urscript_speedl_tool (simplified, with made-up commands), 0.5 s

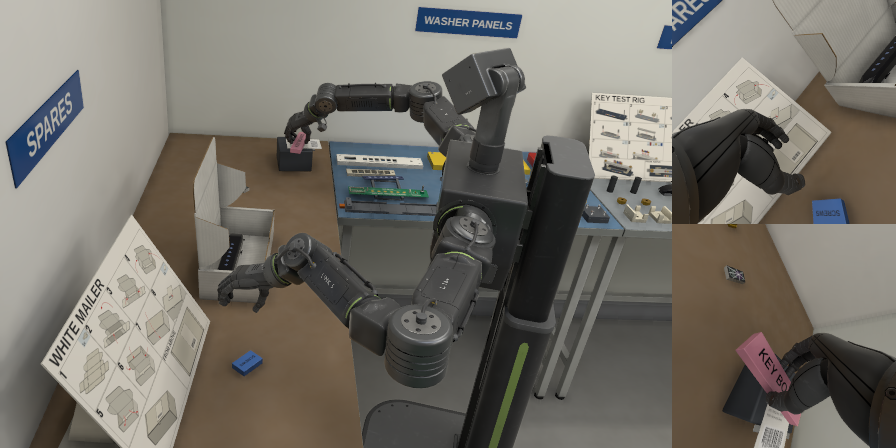R -53 788 1829, 11 91 39, -99 7 12, 31, tips 13 18 105, 18 64 105, 3 59 106, -10 56 102, -23 58 92. L -122 772 971, -20 98 6, 94 21 -27, 45, tips 13 -11 104, 18 -68 105, 3 -68 106, -11 -68 102, -23 -71 91. Base. Camera 1709, 4 51 86, 100 -8 0

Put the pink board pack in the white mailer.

right: speedl(in_tool([0.003, 0.000, -0.004, 0.00, 0.00, 0.00]), a=5)
right: rq_move(206)
right: set_thumb([0.000, 0.000, 0.000])
right: set_index([0.000, 0.000, 0.000])
right: set_middle([0.000, 0.000, 0.000])
right: set_ring([0.000, 0.000, 0.000])
right: set_little([0.000, 0.000, 0.000])
left: speedl(in_tool([-0.004, 0.001, 0.001, 0.00, 0.00, 0.00]), a=5)
left: rq_move(111)
left: set_thumb([0.000, 0.000, 0.000])
left: set_index([0.000, 0.000, 0.000])
left: set_middle([0.000, 0.000, 0.000])
left: set_ring([0.000, 0.000, 0.000])
left: set_little([0.000, 0.000, 0.000])
set_base([-0.115, 0.159, -0.142])
